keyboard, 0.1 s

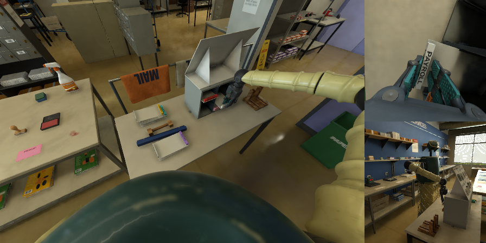R 334 632 679, -5 99 11, -48 -12 87, 24. Base. Head 8 51. Camera 767, 0 78 62, 100 0 0

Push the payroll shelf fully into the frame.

> a3 r1 w4 i3 j2
